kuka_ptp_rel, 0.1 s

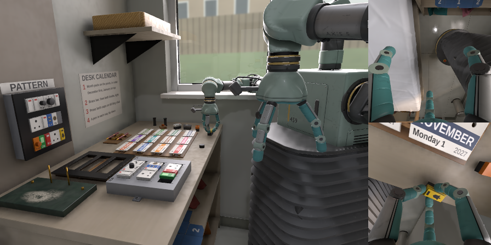R joints 96 111 -95 122 -128 112 -78, 220 -546 38, 0 0 -100, -60 -80 0, 21, tips 0 -17 146, 17 9 147, -18 9 147. L joints 122 50 -92 123 -102 120 -56, 360 220 228, 0 0 -100, 0 -100 0, 142, tips 0 82 147, 71 -41 147, -71 -41 147. Torso joints 237. Base. Camera 666 627 398, -24 -94 -24, -97 26 -3

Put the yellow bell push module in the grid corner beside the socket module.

R: PTP_REL {A1 0.53, A2 -1.63, A3 0.30, A4 0.92, A5 -0.02, A6 0.96, A7 4.14}
R: GRIP(6.6)
